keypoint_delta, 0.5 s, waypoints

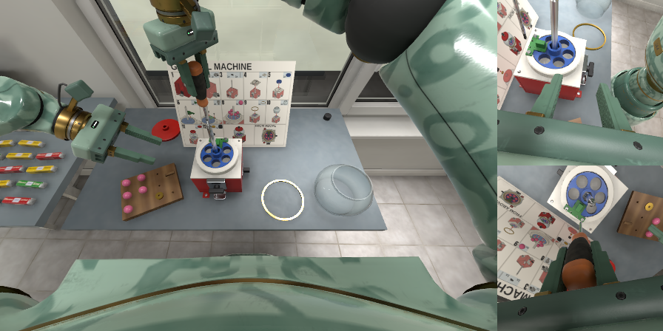R -112 230 341, -1 100 0, -65 0 -76, 29. L -228 321 230, 80 60 -1, -1 0 -100, 46. Base. Head 0 60. Camera 557, 0 86 50, 100 0 0

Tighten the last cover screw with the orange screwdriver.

R509496502466501500535500497 L500500500 B500500500
